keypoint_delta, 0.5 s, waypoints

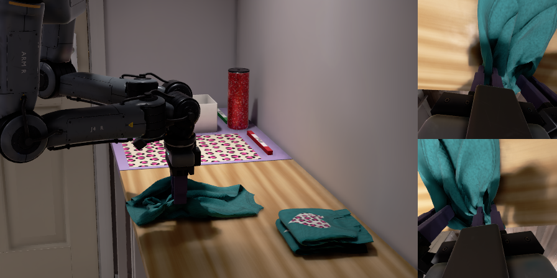R -65 542 1380, -2 99 10, 22 10 -97, 18. L -74 542 1482, 2 99 -11, 21 -11 -97, 18. Base. Camera 595, 0 28 96, 100 -1 0

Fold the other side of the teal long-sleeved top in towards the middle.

R489435450504506480506498470 L454436536496505521494497530 B500500500
